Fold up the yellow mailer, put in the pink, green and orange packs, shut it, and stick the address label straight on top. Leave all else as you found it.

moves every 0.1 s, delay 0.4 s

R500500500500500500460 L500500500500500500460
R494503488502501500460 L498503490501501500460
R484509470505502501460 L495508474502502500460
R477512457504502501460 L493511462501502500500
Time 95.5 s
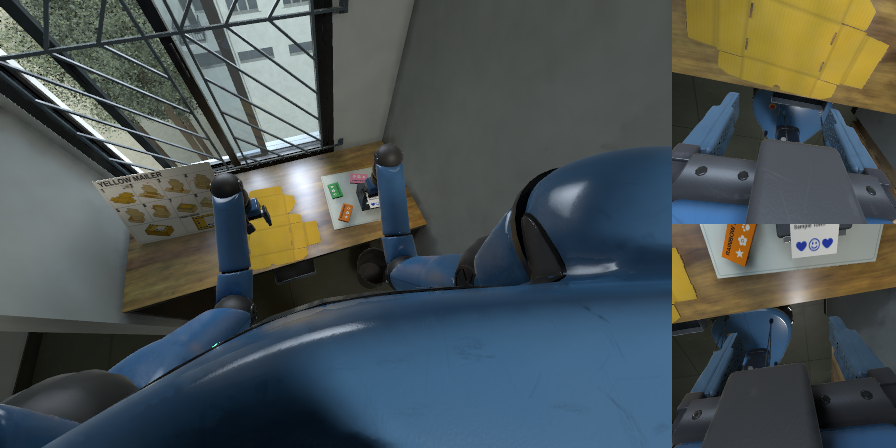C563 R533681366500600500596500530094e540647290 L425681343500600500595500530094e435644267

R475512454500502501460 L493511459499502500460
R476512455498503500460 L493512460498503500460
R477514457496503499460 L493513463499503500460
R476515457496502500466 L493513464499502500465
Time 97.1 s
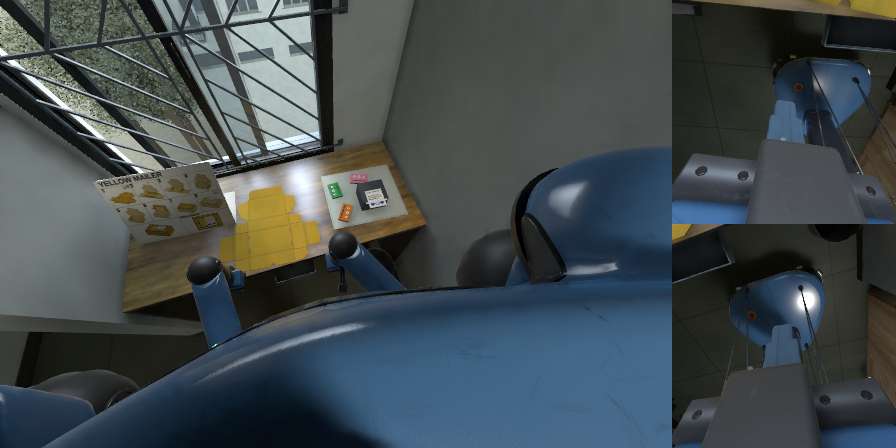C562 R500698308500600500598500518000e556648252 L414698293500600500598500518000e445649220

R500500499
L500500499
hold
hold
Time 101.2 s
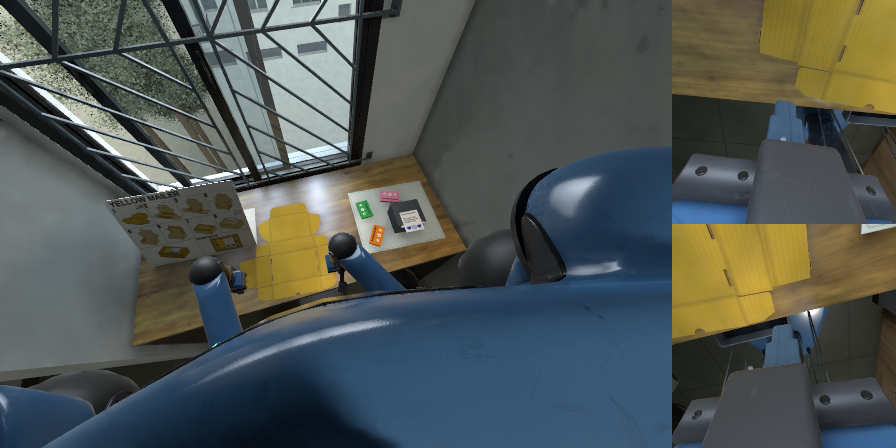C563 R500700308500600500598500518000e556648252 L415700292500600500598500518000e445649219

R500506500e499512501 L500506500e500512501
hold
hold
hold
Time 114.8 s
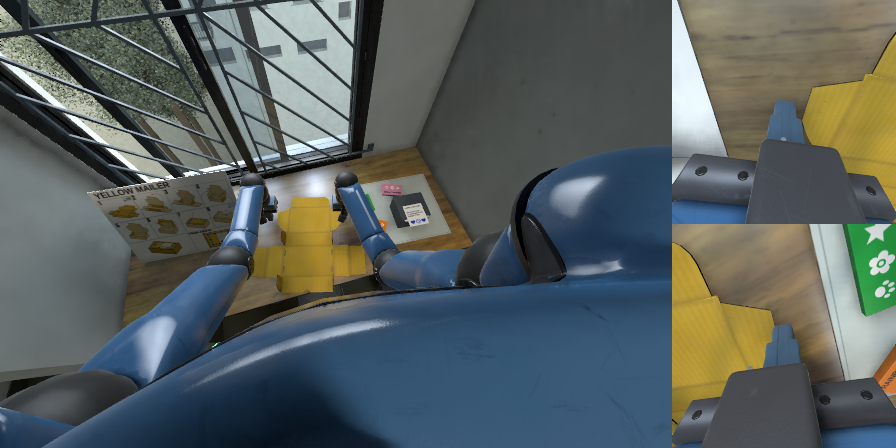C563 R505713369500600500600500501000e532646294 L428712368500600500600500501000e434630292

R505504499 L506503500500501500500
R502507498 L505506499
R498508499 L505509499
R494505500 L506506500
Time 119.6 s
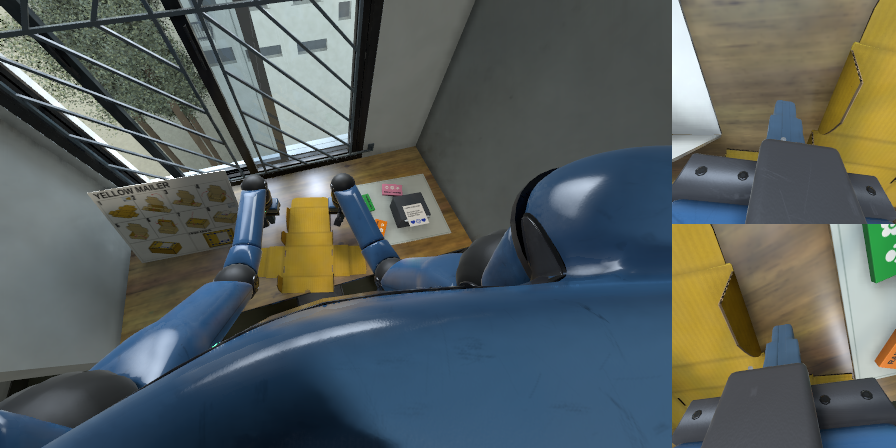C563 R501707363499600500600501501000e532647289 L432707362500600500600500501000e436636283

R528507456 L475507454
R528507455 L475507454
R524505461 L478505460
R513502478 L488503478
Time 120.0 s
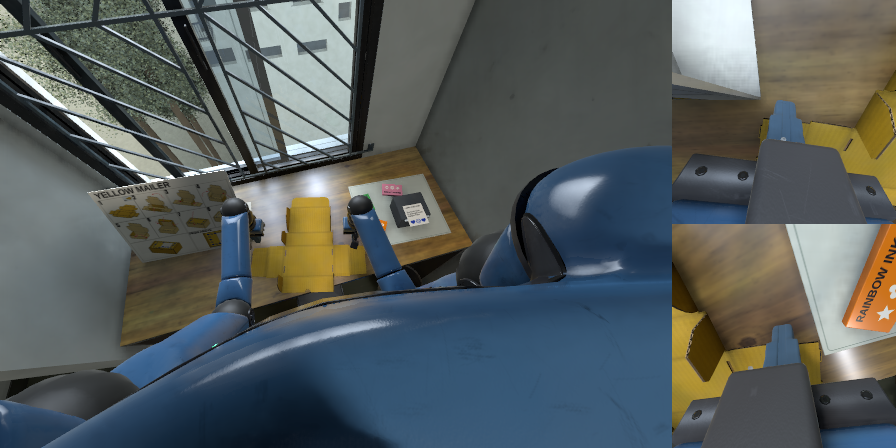C562 R514710344500600500600500502000e541651268 L419710343500600500600500501000e434645264

L497501494
hold
hold
hold
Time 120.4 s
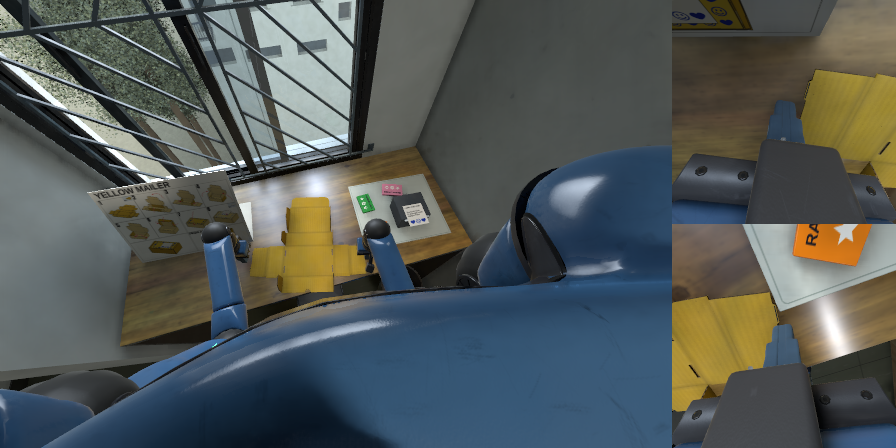C562 R526712324500600500600500501000e547649248 L408712322501600500600499501000e434649248

hold
R500500498 L500499499
L500499499
hold
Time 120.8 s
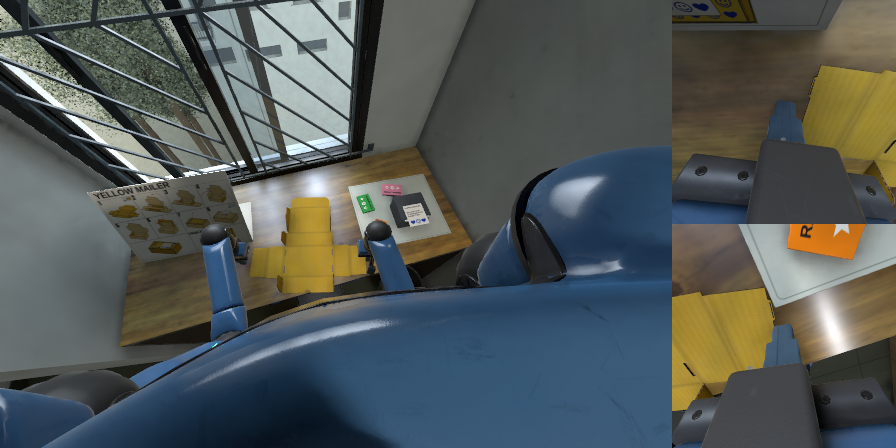C563 R526712323500600500600500501000e548648245 L408712321500600500600500501000e435650246

hold
hold
R504501500 L504501499
R506503500 L507503499
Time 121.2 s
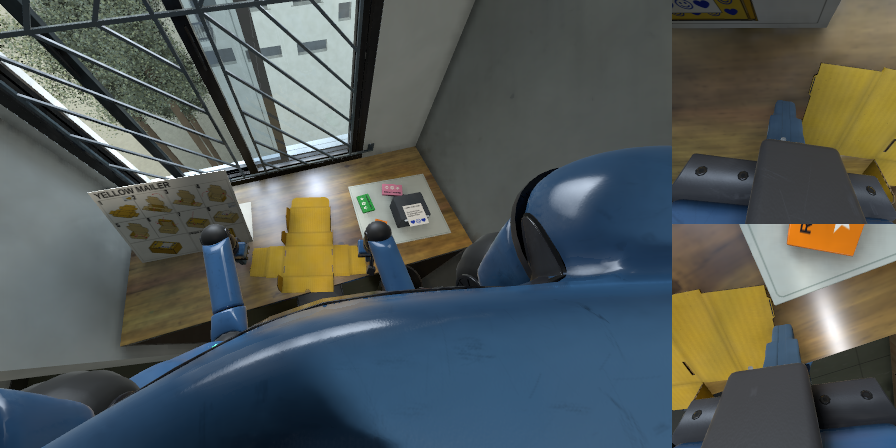C562 R526713323500600500600500501000e548648246 L408712322500600500600500501000e435650247

R503506499 L506507499
R499509499 L504509499
R495507500 L505507500
R493502500 L507502501
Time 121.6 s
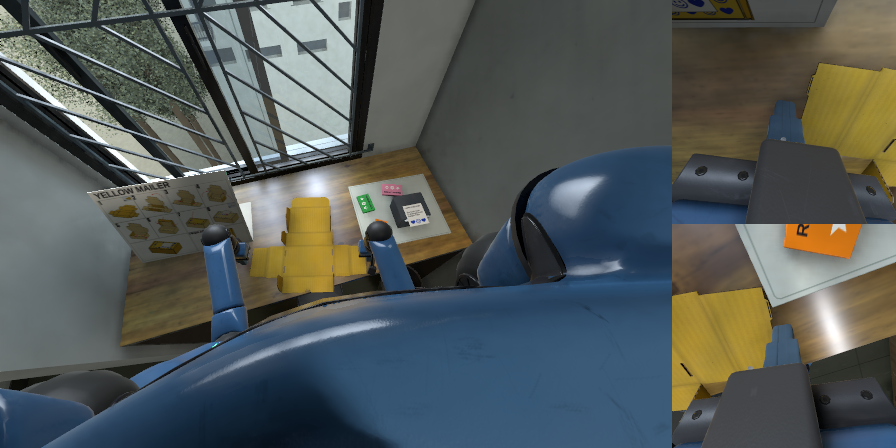C563 R528713323500600500600500502000e548648246 L409713321500600500600500501000e435650246

R493502500 L507501500
R493501501 L505501500
R494499501 L504499501
R495496501 L504496501
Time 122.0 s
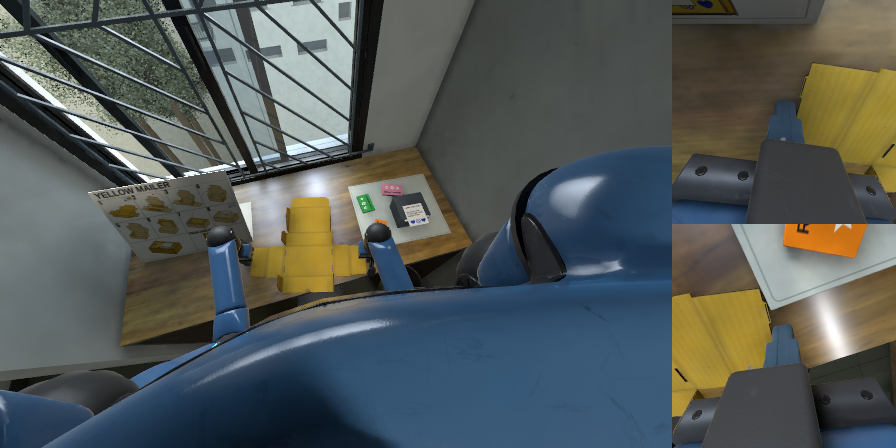C562 R527715323500600500600500501000e547648246 L411715322500600500600500501000e435650246

R494492500 L504492500
R493489501 L505490499
R488492508500497502500 L501492498500498498500
R483496515500495502500 L494496497500495498500
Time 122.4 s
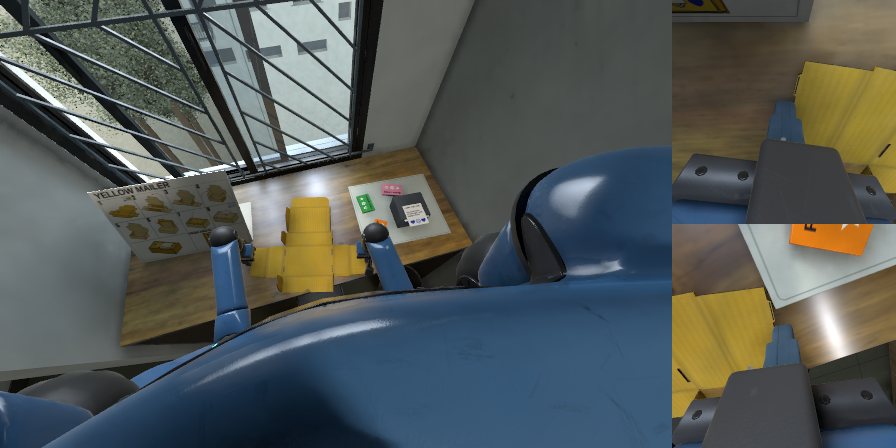C562 R526715323501600500600499501000e548648247 L412715321499600500600501501000e436650245

R481498518500494502500 L491499497500494498500
R480498519500494502500 L491500497500495499500
R479498518500494502500 L491499497500495499500
R480498518500494502500 L491499497500494498500
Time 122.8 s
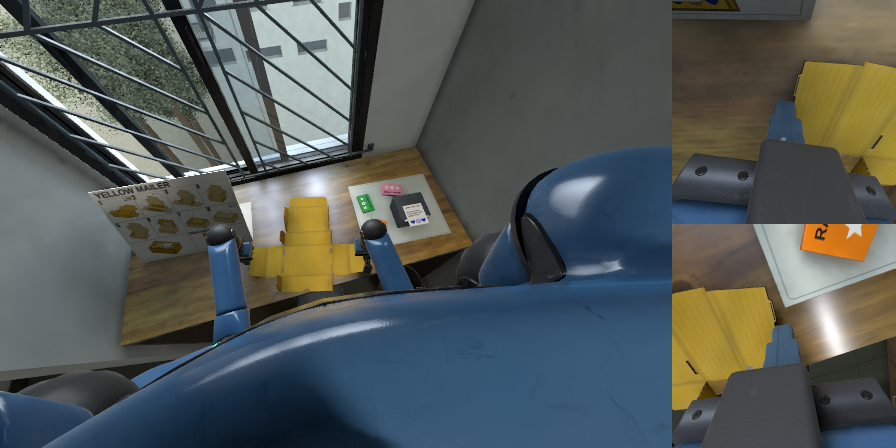C562 R524712324502600500600498503000e548649248 L411711321499600500600501503000e436650245

R480499517500494502500 L491499496500494498500
R481498516500494502500 L492498497500495499500
R483493510 L499493499
R489490503 L505491501500499498500
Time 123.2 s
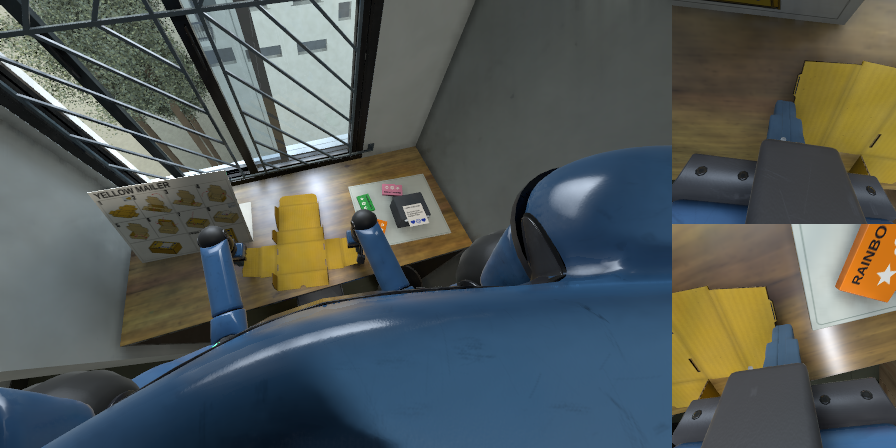C563 R517711333501600500599499512000e546650257 L405711319498600500599502512000e435650245

R501499501 L499500499
R510512502 L489512497
R508519502 L491519498
R502518501 L498518500
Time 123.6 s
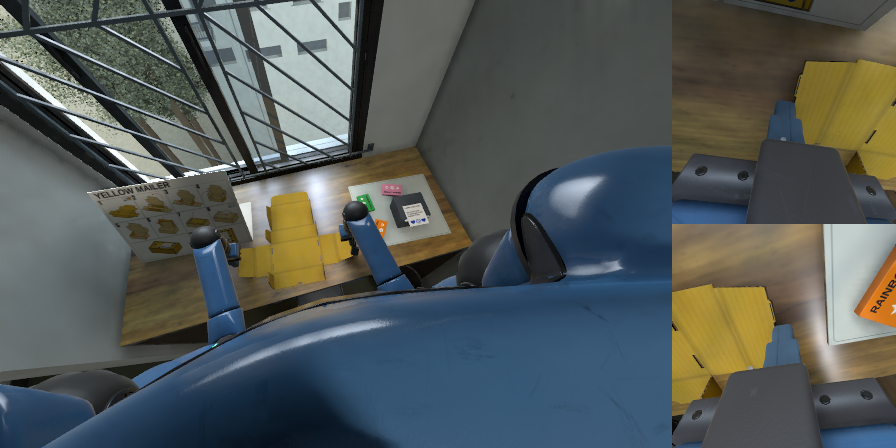C563 R511709338501600500598499518000e543651265 L402708318498600500598502518000e435650245

R497510499 L503510501
R495500498 L505500501
R495490499 L506490501
R492482499 L508482501
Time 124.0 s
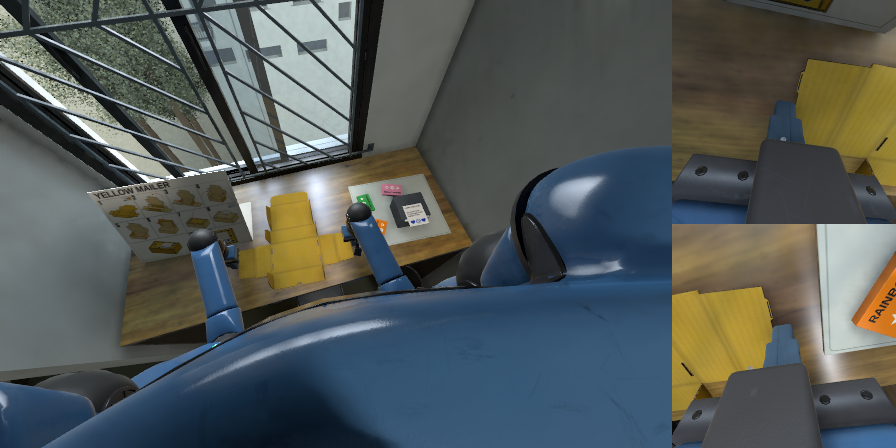C563 R513714339500600500598500518000e543651265 L400714318500600500598500518000e434650246

R486479497 L514479503
R480480496 L520481504
R474487495 L526488505
R471496494 L528497505
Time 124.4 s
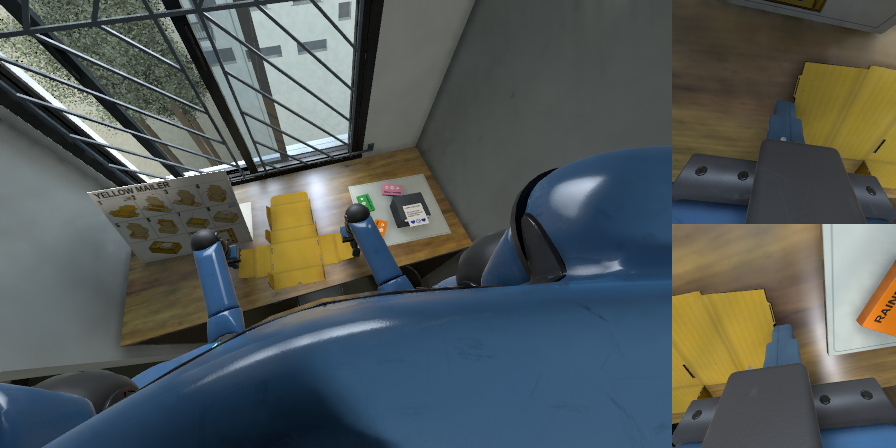C562 R512713339500600500598500518000e543651265 L401713318499600500598501519000e434650245

R476503495499499501500 L524504505
R484503498 L516503504
R492501499 L508502502
R499500499 L501500500
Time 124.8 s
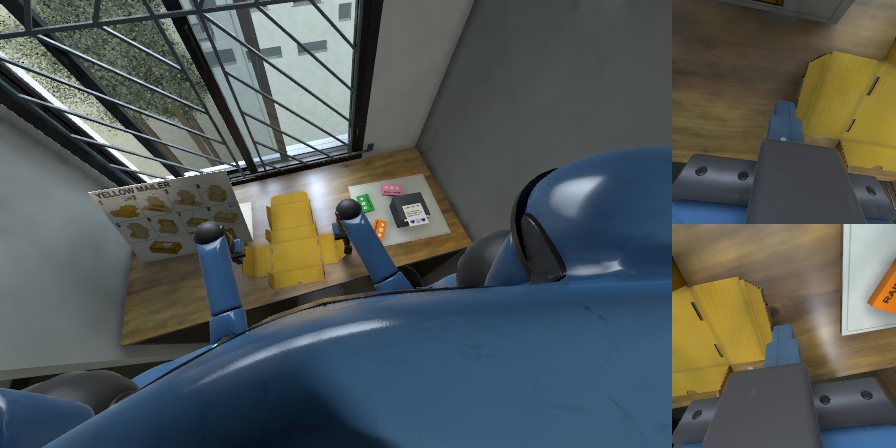C562 R504705338500600501598499518000e541651268 L409704320499600500598501518000e435650246

R511499502 L490499497
R522500504 L479500495
R527505505 L472505495
R526506506500500500538 L473506494502500501538
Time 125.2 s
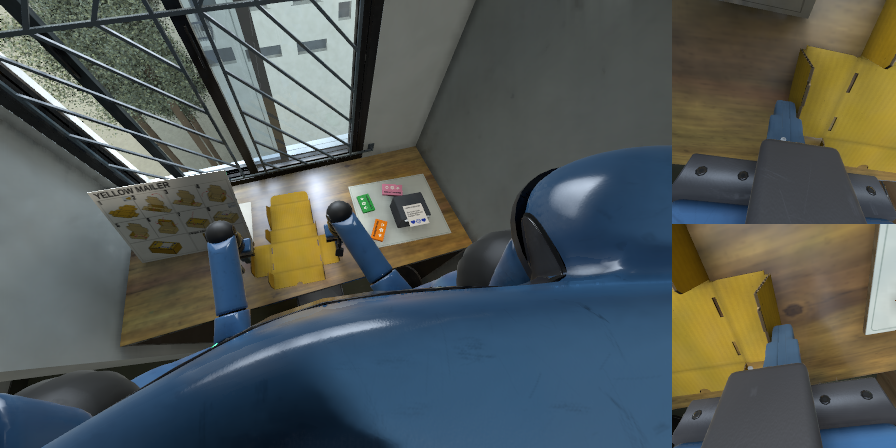C563 R498705336500600500598500519000e541651268 L415705321500600500598500519000e436650244

R515488509497500499500 L485488488508500502500
R500468511494500498500 L500470480515500503500
R483468515493500498500 L515473473518500504500
R469478518492500498500 L527485469519500504500
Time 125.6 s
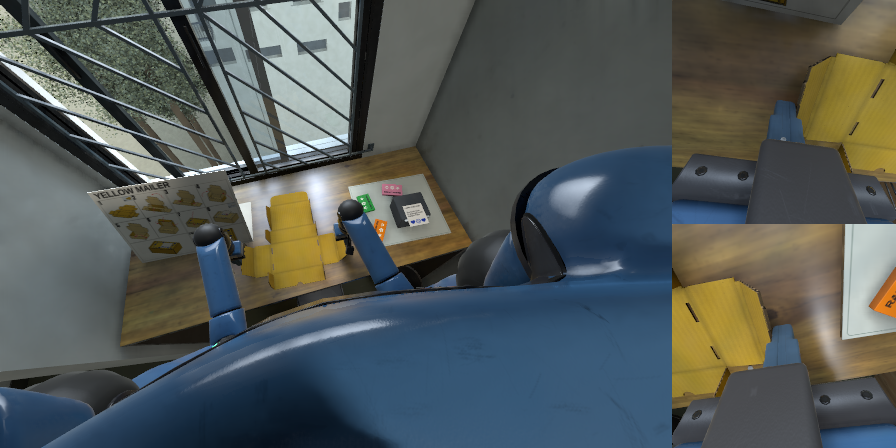C563 R508707338499600500598501519000e542651266 L405707319500600500598500519000e435650244

R462487519492500498500 L532494469519500504500
R459493520493500498500 L535498470519500504500
R459499520493500498500 L540502476519500504500
R461504519493500499500 L542504483518500504500
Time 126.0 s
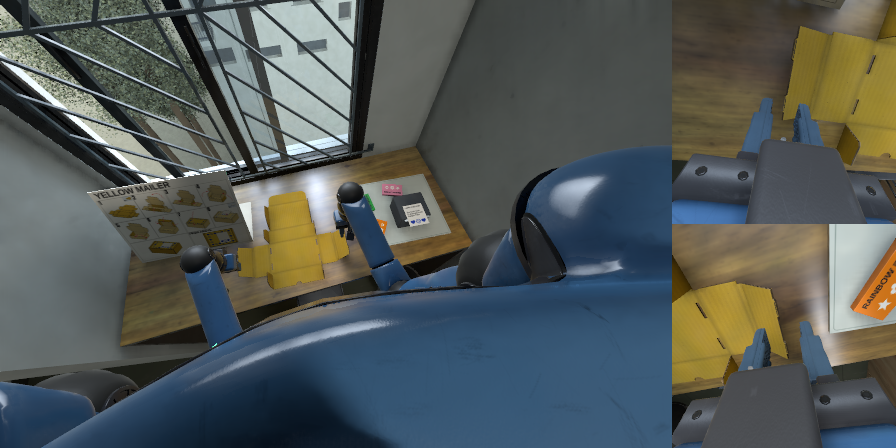C562 R505696344501600491598500518038e538650275 L407697309496597522598500518033e442650229

R469507515494500500500 L536505490515500503500
R477507511496500500500 L528505496512500502500
R479508510496500500500 L525506499510500502500
R482507510497500499500 L523505500509500501500
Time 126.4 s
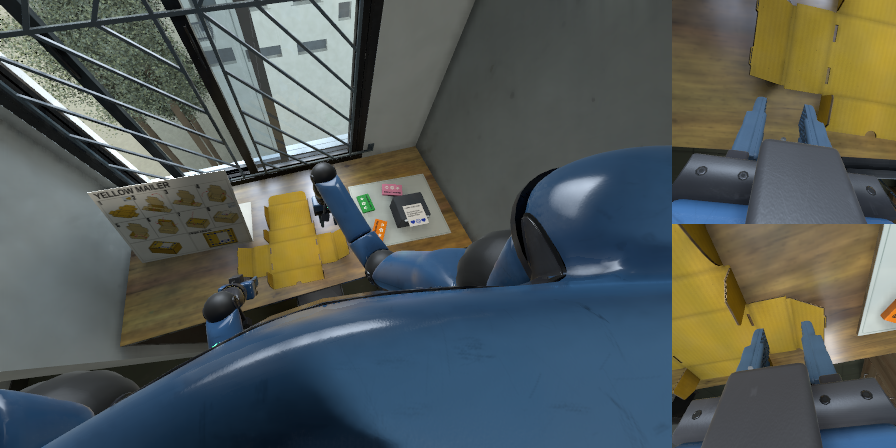C563 R489694351504598481598499518038e526645294 L421697298491588546598500519038e452641196

R490504506 L514502500506501500500
R497501502 L505500500
R501499500500500501500
hold
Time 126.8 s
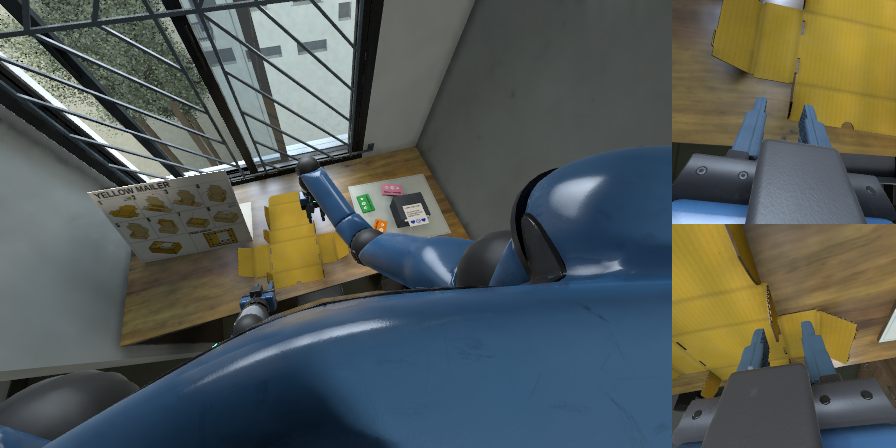C562 R477698358505596472598500519038e517638306 L436699296487577563598501519038e433634182

hold
hold
hold
R500501500
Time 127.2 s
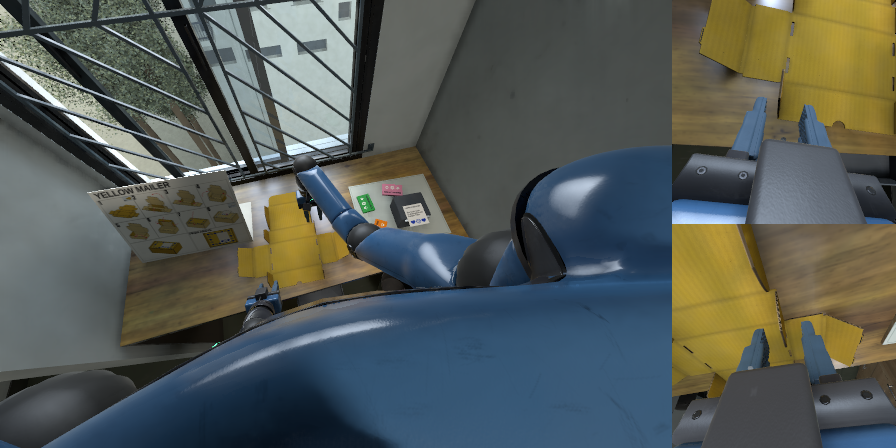C562 R475698359505596471598500519038e515635309 L438700296488574566598500518038e425634183

L500500500
hold
hold
R497506500500500500493 L497506506500499500493
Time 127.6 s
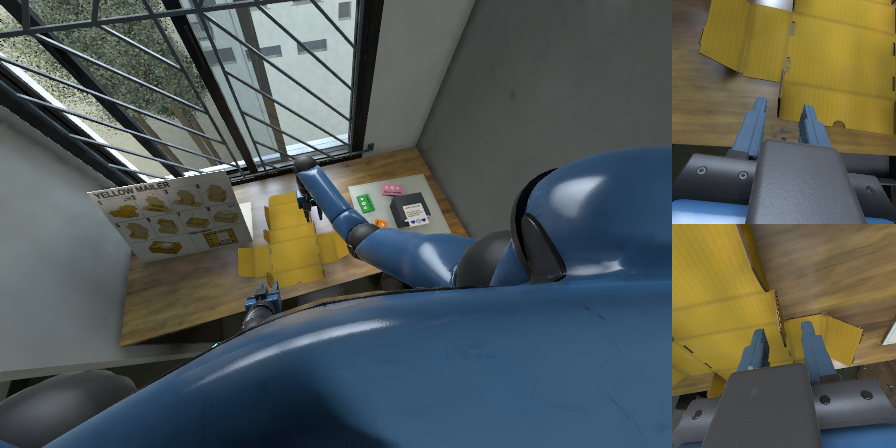C563 R475698359505596471598500519038e515635308 L438700296488574566598500518038e426634183

R494514500 L495511513
R496518498500499500500 L496513515
R500518496 L497513513500499500500
R501511497500499500493 L498508507500499500493
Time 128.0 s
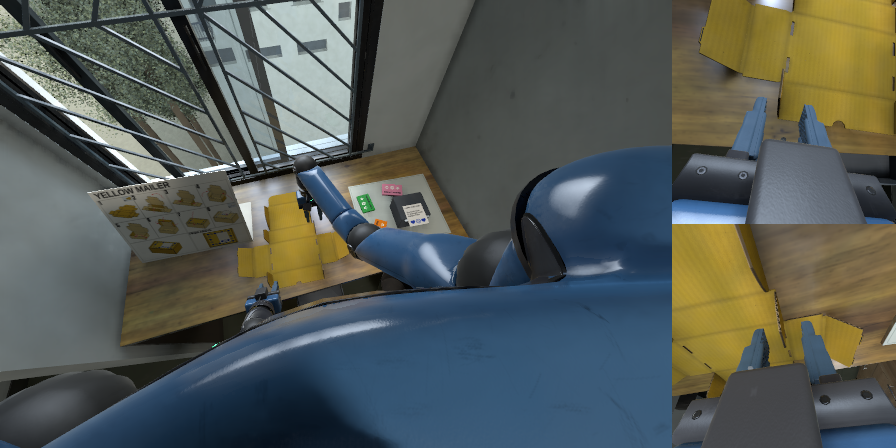C562 R475699359505596471598500519038e515635309 L438700296488574566598500518038e426634183

R501503498
R500500499501500500496 L500500500500500500496
R500500499500500500493 L500500500500500500493
R500500500500500500493 L500500500500500500493
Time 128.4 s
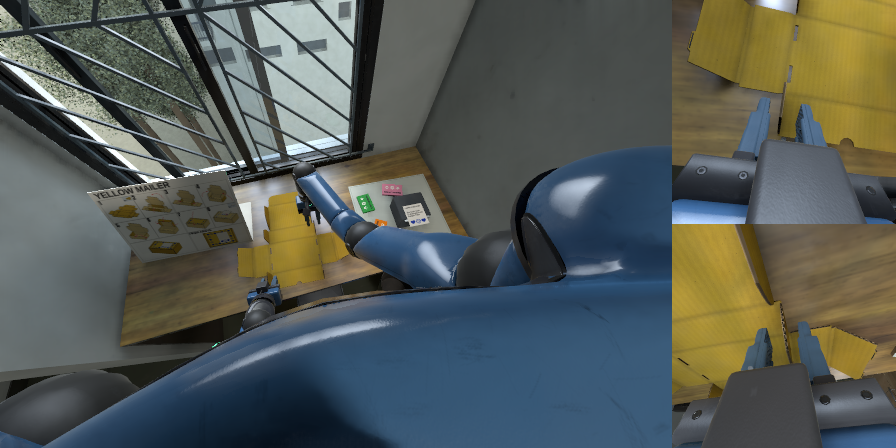C563 R474706358506596471598500520025e514634309 L436706302487574566598500520025e431638187

R500499501500500500493 L500500500500500500493
R500500500500500500495 L501500500500500500495
R500500500500500500497 L500499499500500500497
R500500500500500500497 L500499499500500500497
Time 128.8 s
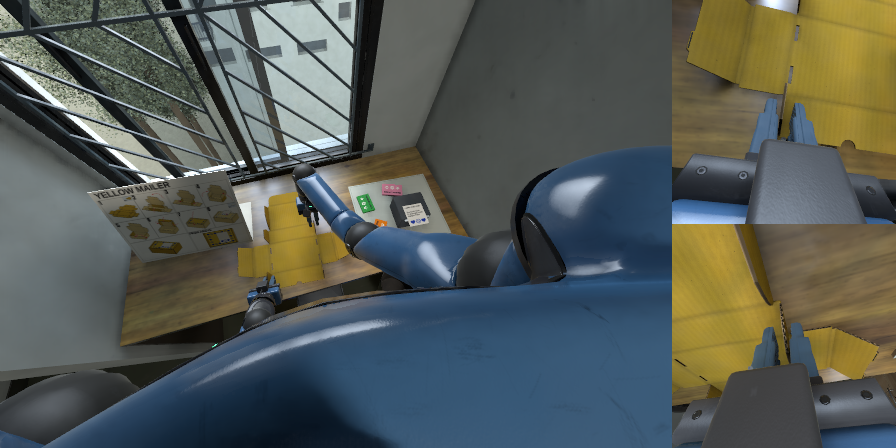C562 R474707358506596471598500520013e514635309 L436706302487574566598500520013e432638189

R500499500 L500500500
hold
hold
R500500500500500500497 L500500500500500500497
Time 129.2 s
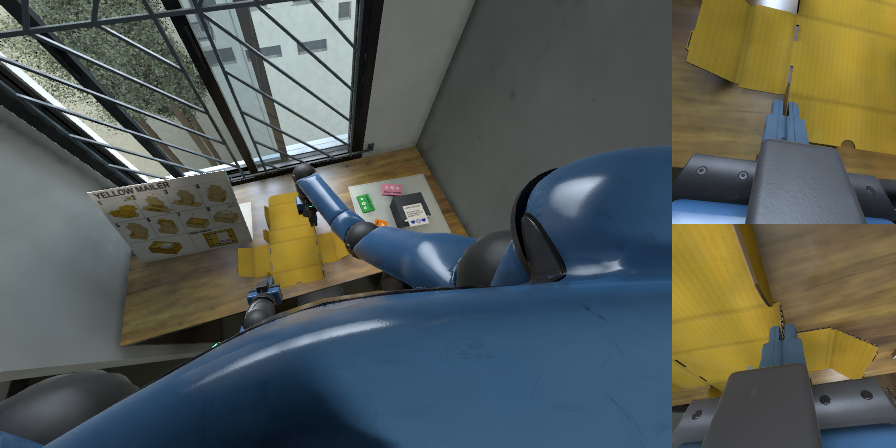C563 R474707358506596471598500520002e514634309 L436706302487574566598500520002e432638188

R500500500500500500504
R500499499501500500500 L500499501499500500500
R501497497508500502500 L499498504493500499504
R502496493515500504500 L498496507487500497500
R503495490517500504500 L498495509484499496500
R502495489517499504500 L499495511484499496500
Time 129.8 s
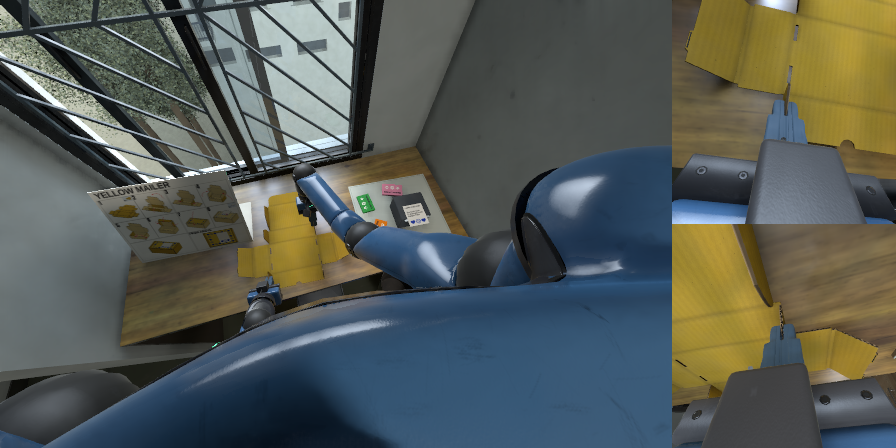C563 R474707358506596471598500520002e514634309 L436706302487574566598500520002e432638188

R501497489517499504500 L498496512485499497500
R501498487517499504500 L497497514485499496500
R501499486516498505500 L498498515485498496500
R501500485515498505500 L498499516487498496500
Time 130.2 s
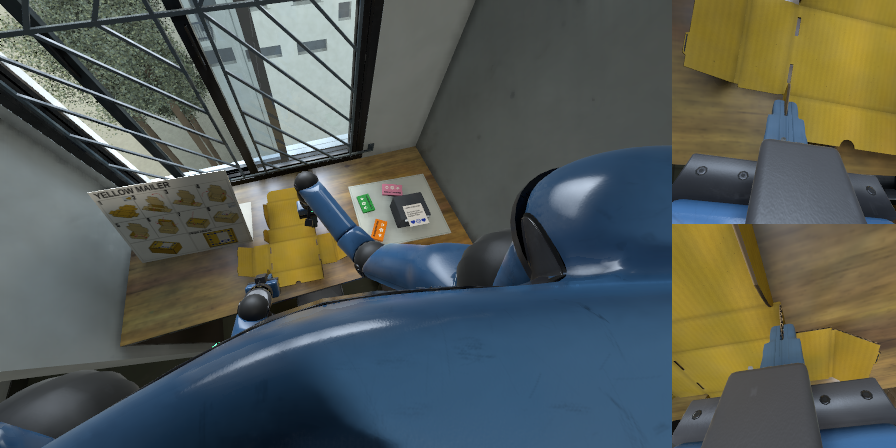C563 R475705356503599487598500519002e520643296 L436705304489583554598500519002e437642195

R501502485515498504500 L498500517494498497500
R500504484515497504500 L498501518500498499504
R500507484515497504500 L498502518
R500509484513497504504 L498504518
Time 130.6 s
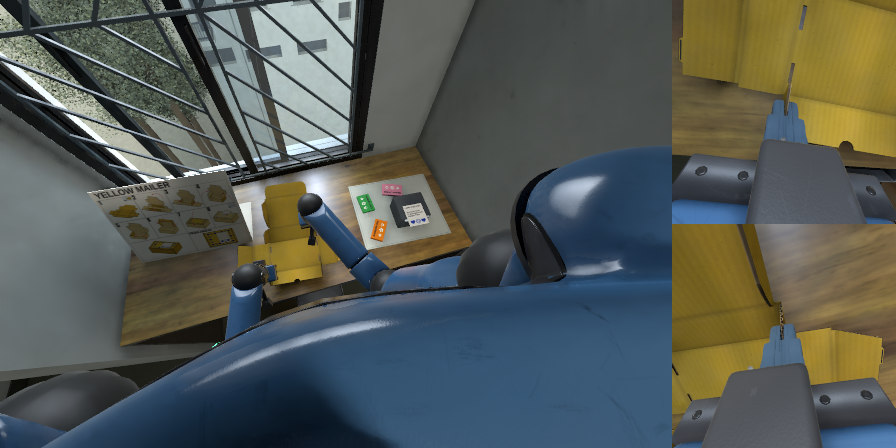C562 R476703352497598522598499518002e530649280 L435704308494596526598501519002e440648213

R500512483506497502500 L498507519
R501515483 L498509519
R500517485 L498509516502498500504
R500517487497498499500 L499509512502498500510
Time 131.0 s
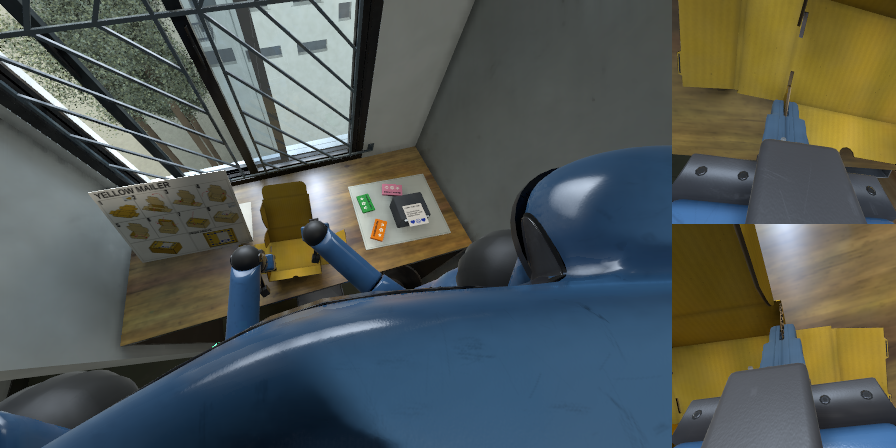C562 R477703348492587549598499518003e541651267 L434704313496598517598501518003e439650223

R499514492 L499508507502498501500
L499504501
L500487495
L501470490501500499495
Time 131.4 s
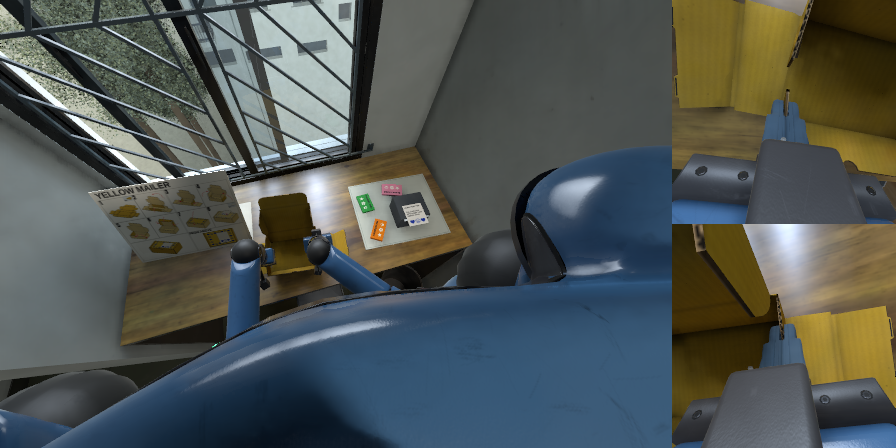C562 R477705342489582556598500518003e547650263 L432705319497598518598500518004e439650229

L503470480502501493500
L504481472502502489495
L503490480502502492500
hold
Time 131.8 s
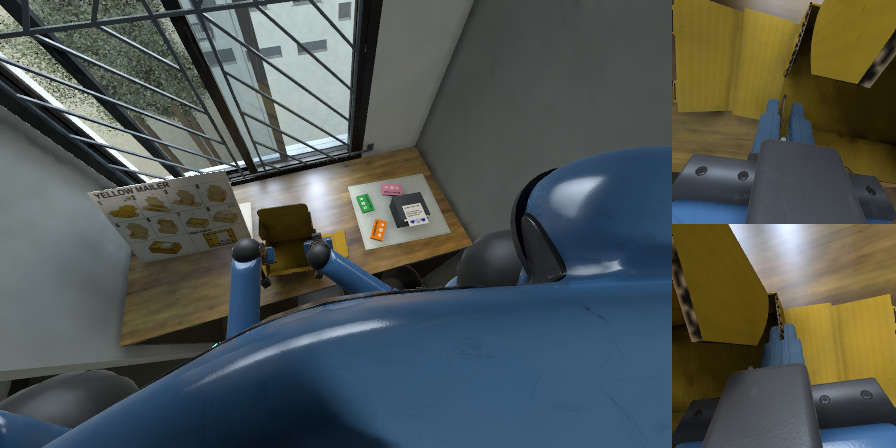C562 R478707340489582555598500519002e548650262 L433703319496598520598500520013e439650228

L500501500500500499497
hold
hold
hold
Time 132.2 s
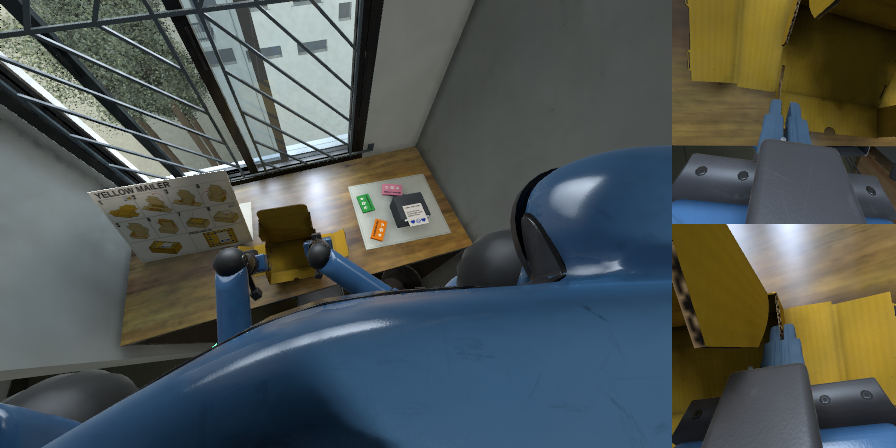C562 R477707340489583555598500519002e548650262 L434693310507597523598489517007e441649219

R500507499 L498506501499501500500
R500508498 L496512504500502500500
L496510511501502497500
R501508498 L496507517501502493500
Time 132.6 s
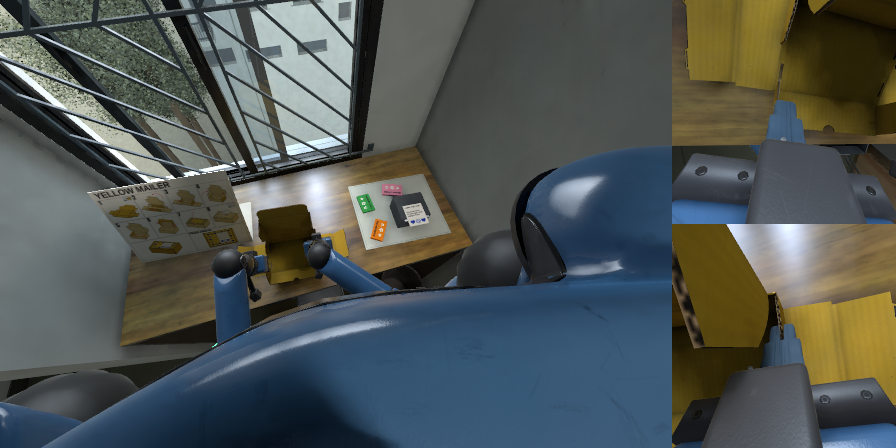C562 R478707340489583555598500519002e549650262 L434694309508597523598488517000e442649218

R501508498 L496506518501503490500
L497508517501503488500
L497508514499502488500
L498509510496501490500
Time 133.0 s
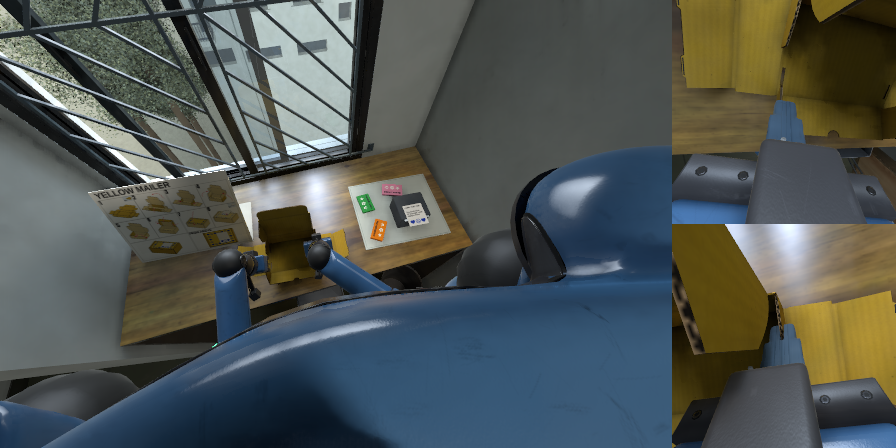C562 R477707340489582556598500519002e549650262 L433697312510597523598486515000e442649220

L499509508494501492500
L499510508493501493500
L498513510491501494500
L498515510489500496500
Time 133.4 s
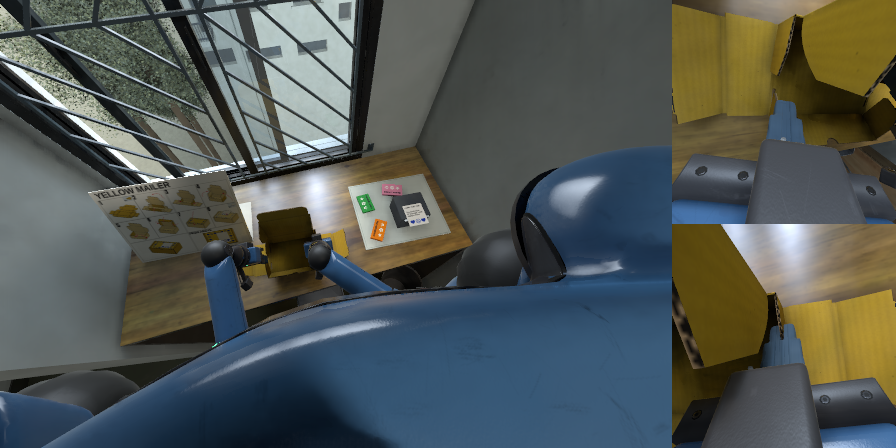C562 R478708340489582556598500520002e549650262 L432698319527593523595470511000e440650230

L499514506492500499500
L500511502
hold
hold
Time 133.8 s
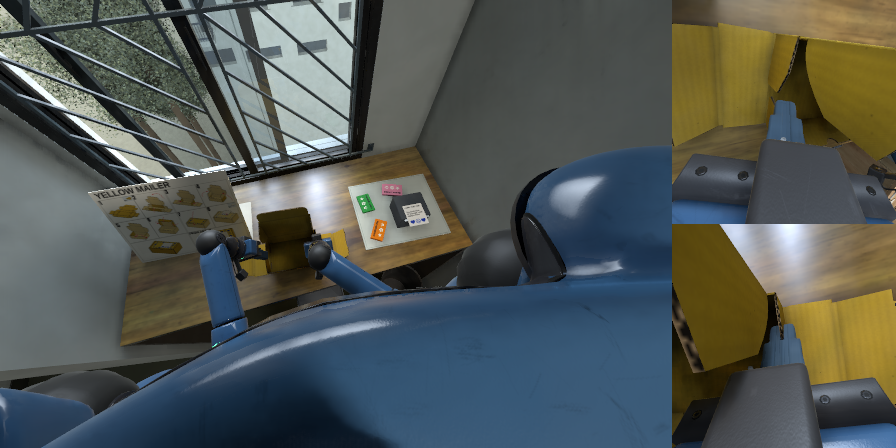C562 R478708339489582555598500520002e549650262 L431701324537592513591461513000e436650241

R496504499497500499512
R493502499
R493501500498499500500
R495498499
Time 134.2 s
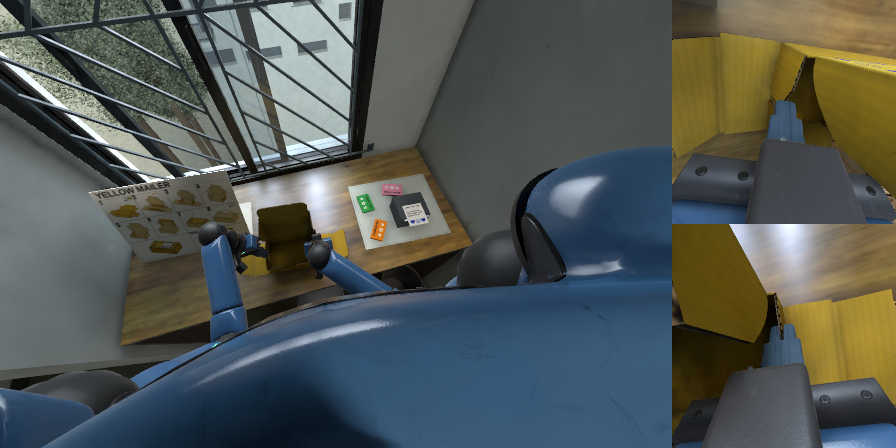C562 R477708340489583555598500520002e548650262 L430703326538592508591461516000e434650247

R497482493 L501509499
R503465488498499500512
R514465493492499503500
R526475500486498506500
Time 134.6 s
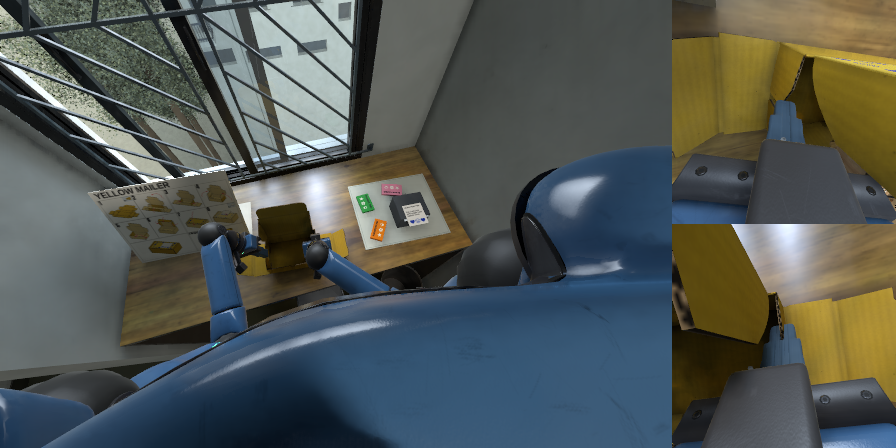C562 R477708340490583555598500518002e547650263 L430703326538592508591461516000e434650246

R537490505483497507500
R542502506483497507500
R543508505483498507500
R542510505484498507500
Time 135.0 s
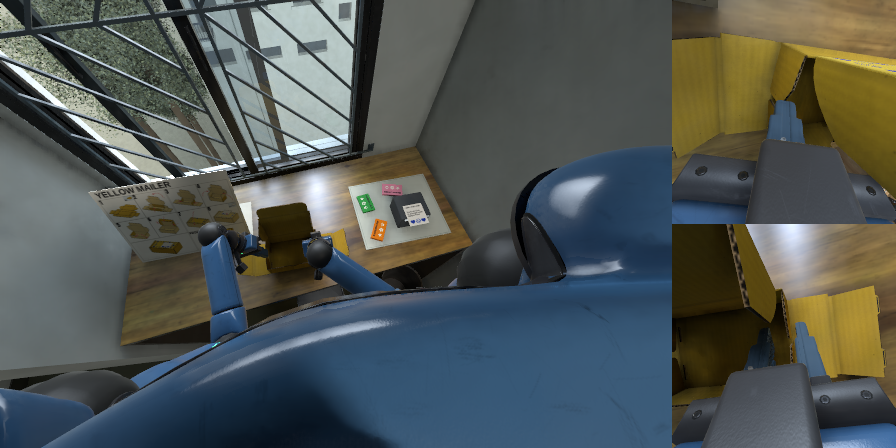C562 R479696336487586550598503520026e551650260 L431703326539592508591461515000e435650247

R541515505484497506500
R538521505483497506500
R526532503483498506500
R513538501484498506500
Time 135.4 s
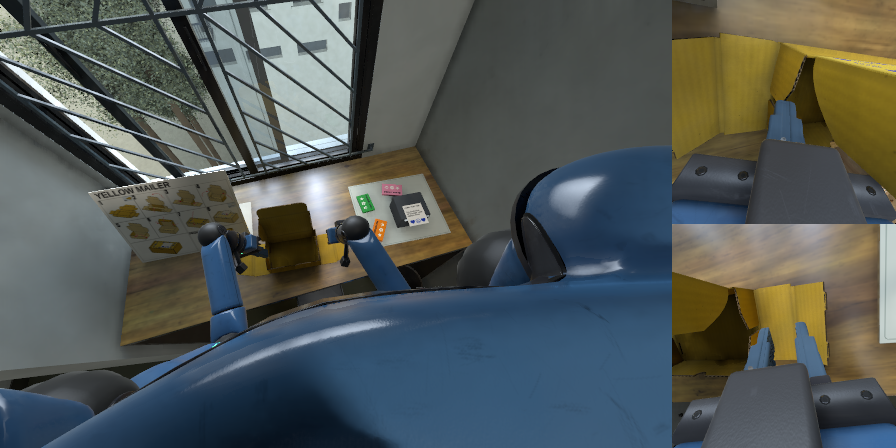C562 R497694337474593526596521521026e549649253 L430703326538592508591461515000e435650246

R505526500490499503500
hold
hold
hold
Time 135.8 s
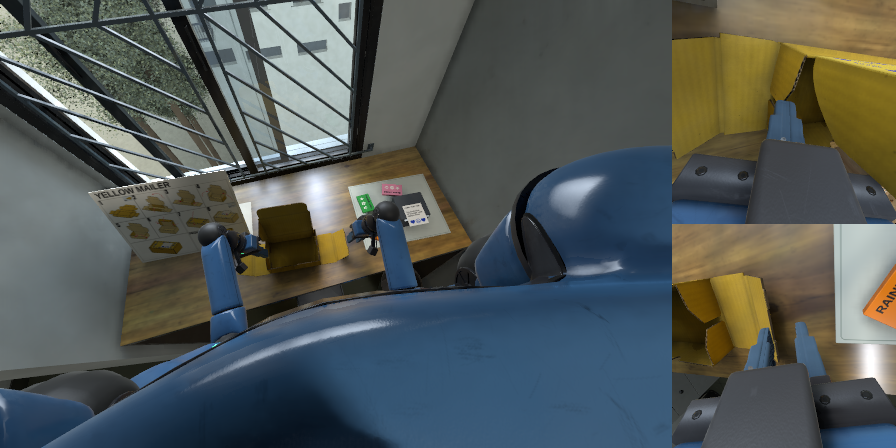C562 R511701338464593505592535519026e543650258 L430703326538592508591461516000e435650246

R499501501500500500500
hold
R494499500499500503518
R484497499498500508500
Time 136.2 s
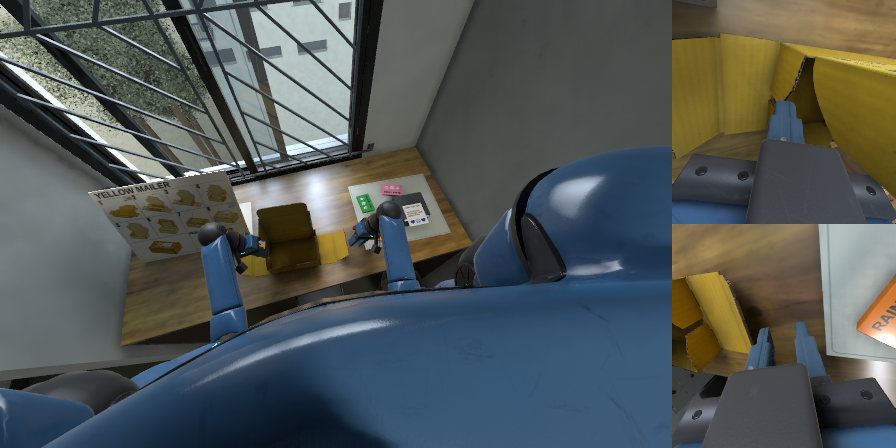C562 R513710338460591493590541516026e542651263 L430703326539592508591461515000e435650246

R477496498497500513500
R474496497497500516500
R473498496497500517500
R473502496497500516500
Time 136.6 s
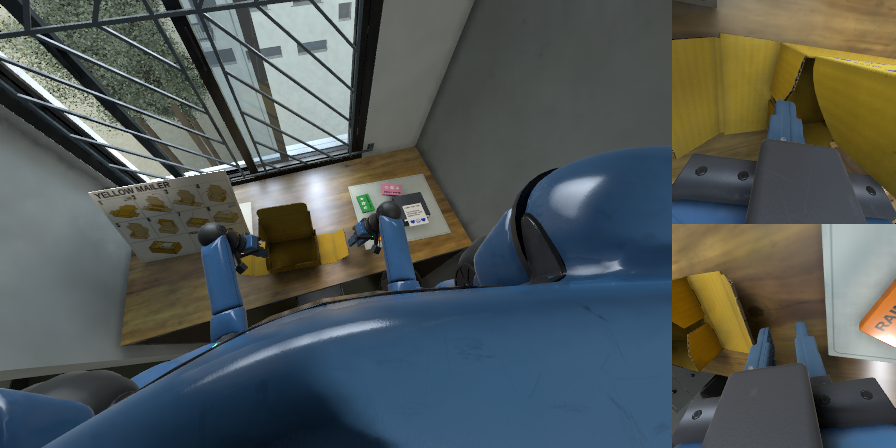C562 R512710337458590493589543516026e542651263 L430703326538592508591461515000e435650246

R473503496497500513500
R473502496498500508500
R476497496
R483489497500500499500
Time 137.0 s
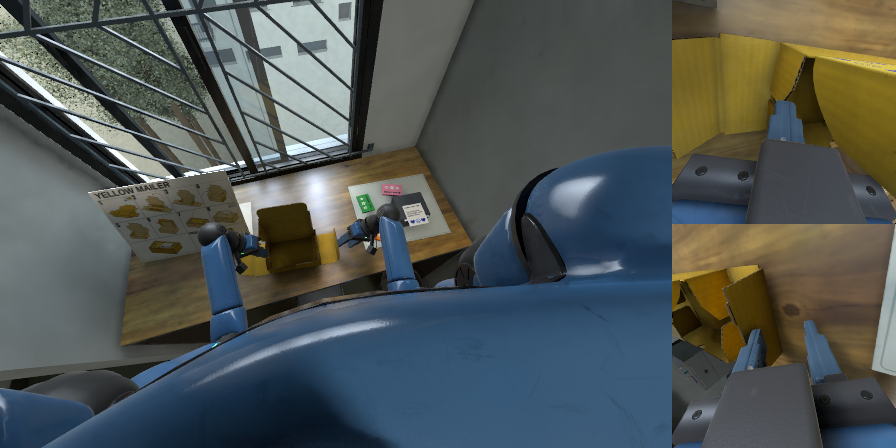C562 R502708336439578490577562514044e542651264 L430703326538592508591461515000e435650246

R487486498501500495500
R485488498502500489500
R486492498502500489500
R492496500
